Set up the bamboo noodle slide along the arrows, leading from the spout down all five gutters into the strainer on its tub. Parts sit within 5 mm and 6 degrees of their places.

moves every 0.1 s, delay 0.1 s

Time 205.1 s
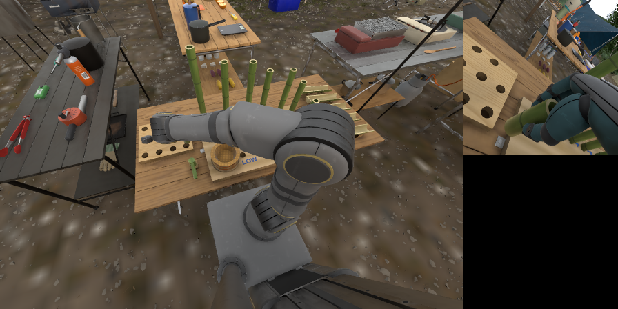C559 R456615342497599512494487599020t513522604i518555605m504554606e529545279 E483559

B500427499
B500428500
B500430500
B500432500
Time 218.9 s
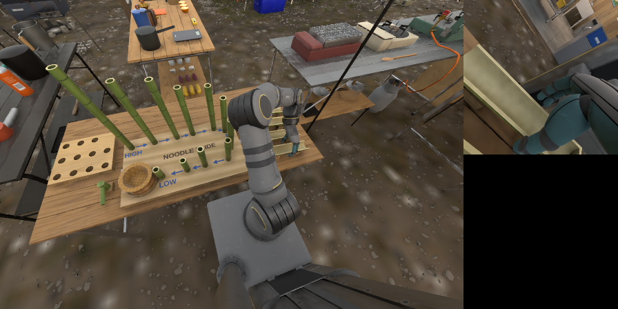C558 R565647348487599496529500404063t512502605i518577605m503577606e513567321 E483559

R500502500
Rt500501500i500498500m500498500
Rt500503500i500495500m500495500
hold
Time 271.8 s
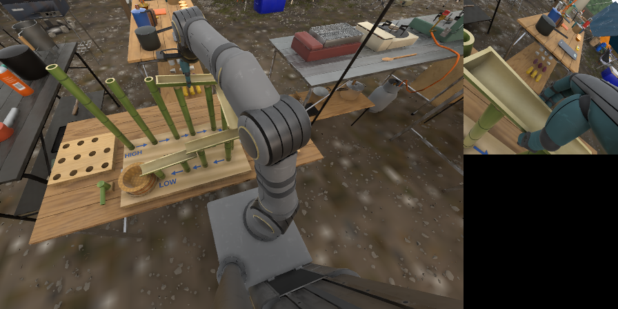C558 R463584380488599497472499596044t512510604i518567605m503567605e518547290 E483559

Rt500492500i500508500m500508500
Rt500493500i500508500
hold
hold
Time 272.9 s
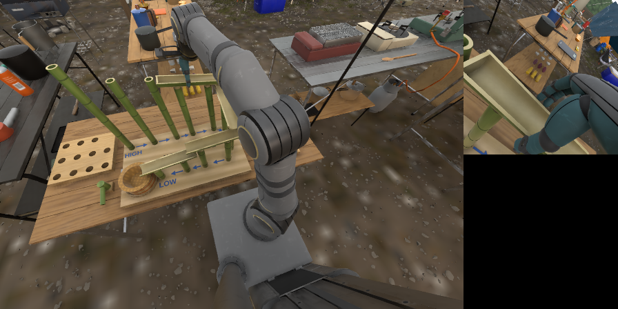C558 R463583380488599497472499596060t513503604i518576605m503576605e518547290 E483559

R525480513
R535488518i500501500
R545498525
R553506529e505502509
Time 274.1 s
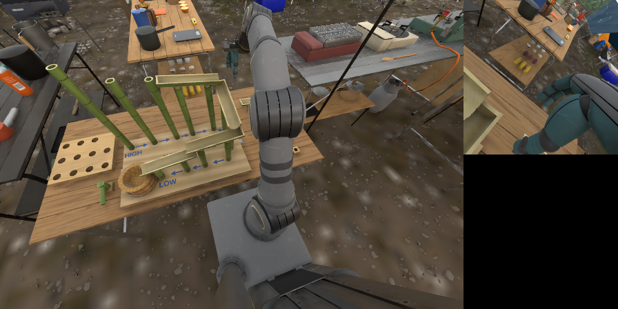C558 R505591404487599497471499596063t513501604i518577605m503577605e522551303 E483559

R543546530
R542547530
R542547530500500500500
R541548530
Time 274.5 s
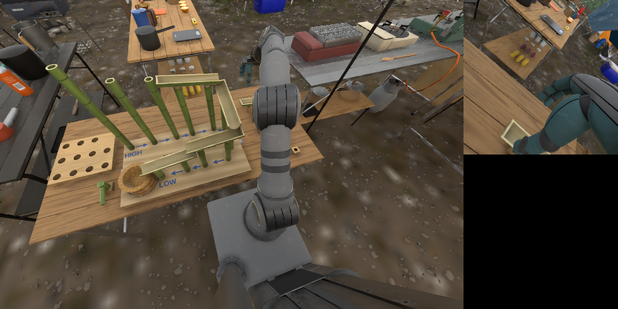C558 R519606414487599496471500596063t513501604i518577605m503577605e526558314 E483559

R540549529
R537550527
R532549523
R525547518
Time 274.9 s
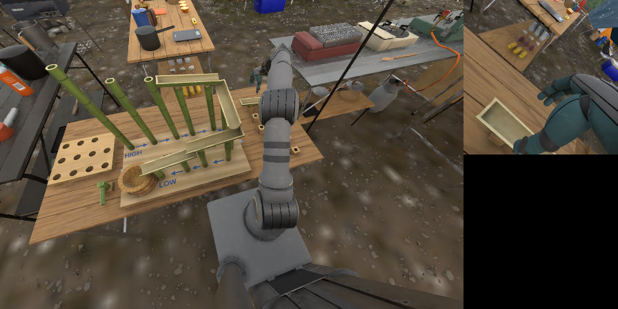C558 R533623424487599496471500596063t513501604i518577605m503577605e532569326 E483559

R516539512
R509530507
R504518503
hold
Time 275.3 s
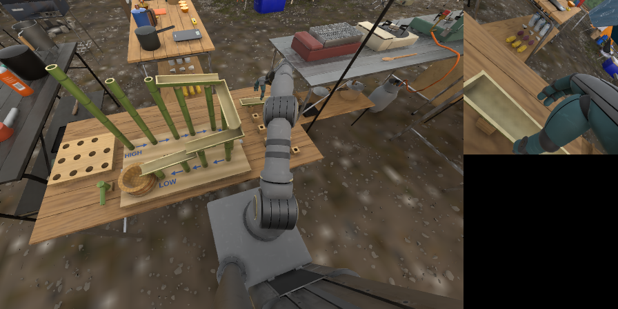C558 R539637429487599496471500596063t513501604i518577605m503577605e536578331 E483559

hold
hold
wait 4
R499499500
hold
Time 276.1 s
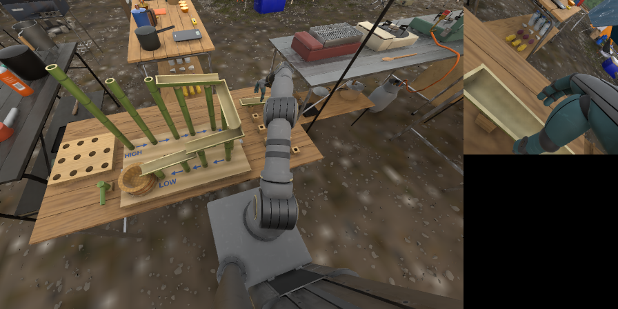C558 R540640429487599496471500596063t513501604i518577605m503577605e537579332 E483559

hold
hold
R500511500
R501522500
R501527500
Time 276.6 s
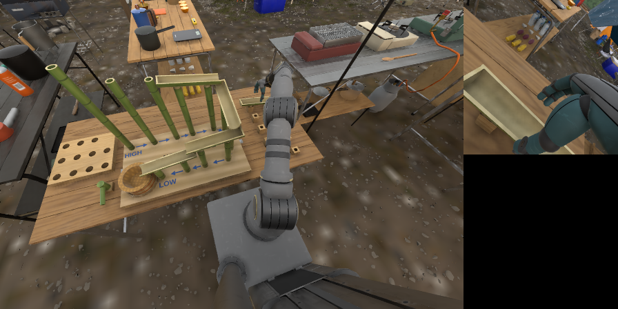C558 R539640429487599497471500596063t513501604i518577605m503577605e537579332 E483559

R500523501e498510505
R500515500
hold
hold
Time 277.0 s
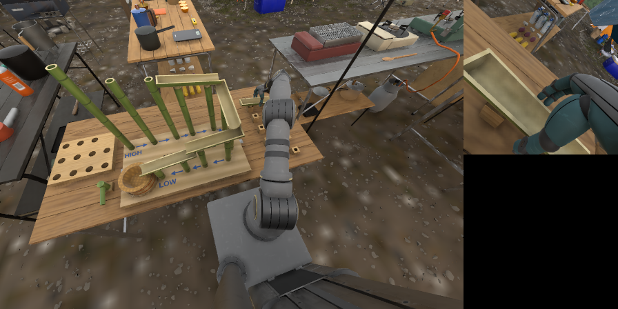C558 R539648429487599496471500596063t513501604i518577605m503577605e536582333 E483559

Rt500503500i500497500m500497500
Rt500505500i500495500m500495500
Rt500505500i500495500
Rt500505500i500495500m500495500
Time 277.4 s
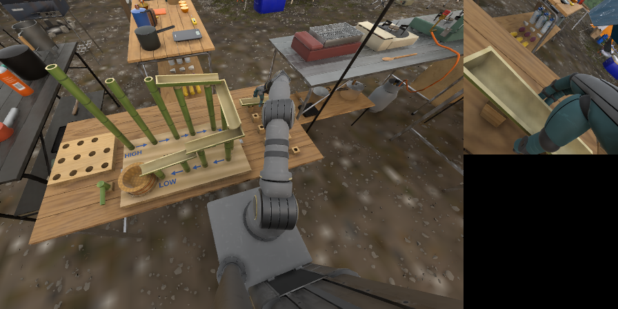C558 R539649429487599496471500596059t513503604i518575605m503575605e536582333 E483559

Rt500505500i500495500m500495500
Rt500505500i500495500m500495500
Rt500504500i500495500m500495500
Rt500504500i500495500m500495500
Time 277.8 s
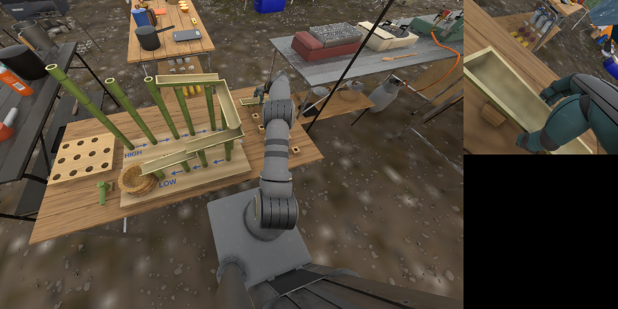C558 R539649429487599496471500596047t513509604i518568605m503569605e536582333 E483559

Rt500504500i500495500m500495500
Rt500501500i500499500m500499500
Rt500507499i500497499m500499499
Rt501514498i500493499m500497499
Rt501517497i500490498m500495498
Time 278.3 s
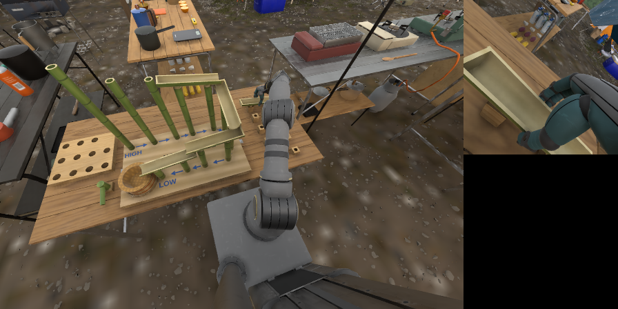C558 R539649429487599496471500596042t513511605i518565605m503566606e536582333 E483559

Rm500494499
Rt501516497i500488498m500493498
Rm500493499
hold
hold
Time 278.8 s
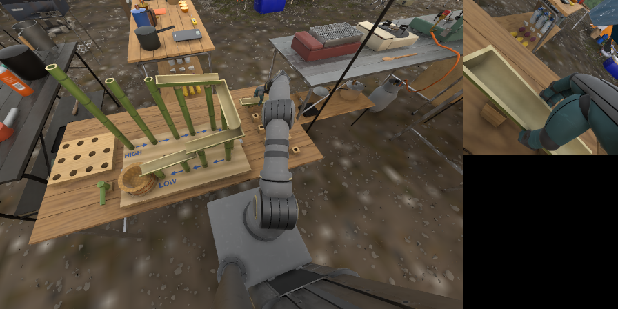C558 R539649429487599496471500596039t513513604i518565605m503565605e536582333 E483559

R500491500
R500482500
R498470499
R495462496
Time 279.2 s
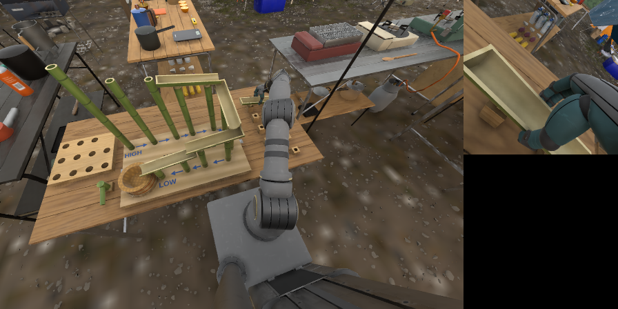C558 R539646429487599496471500596039t513512604i518564605m503565605e536582333 E483559

R489453492
R483447487
R476443483
R473443480
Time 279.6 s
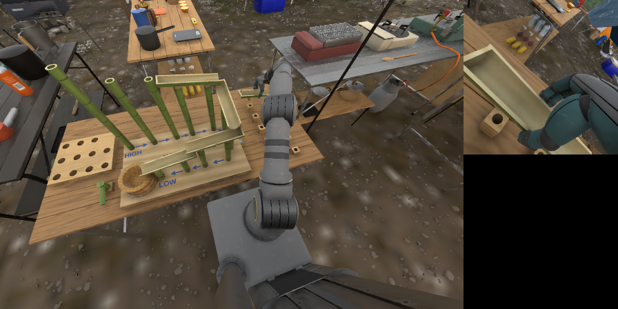C558 R536632427487599497471499596039t513512604i518564605m503565605e534574329 E483559

R473448480
R476454482
R481464486
R485473489
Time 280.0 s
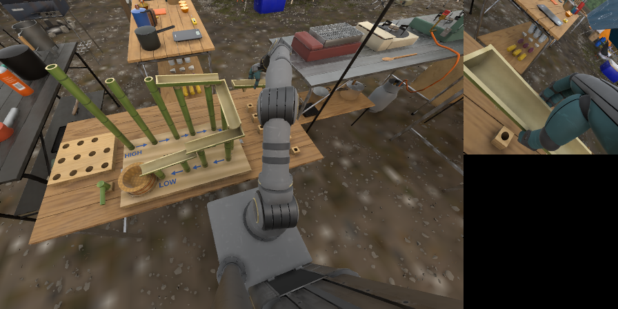C558 R528614421487599497471499596039t513512604i518564605m503565605e529564321 E483559

R491484493
hold
hold
hold
